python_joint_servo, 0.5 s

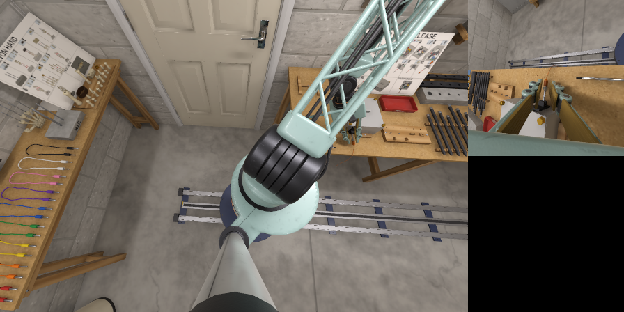R joints 84 54 141 -116 44 93, -125 -526 873, -61 -17 -78, 62 51 -60, 22. Torso joints 224. Base. Head -45 69. Camera 20 170 1627, 26 -26 -93, -71 -71 0
arm.servo_j([1.465, 0.935, 2.469, -2.025, 0.762, 1.626])
arm.gripper.move(0.022)
torso.move(0.224)
base.move(0.000, 0.000, 0.000)
head.move(-0.787, 1.199)

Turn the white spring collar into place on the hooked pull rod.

arm.servo_j([1.462, 0.934, 2.467, -2.016, 0.763, 1.623])
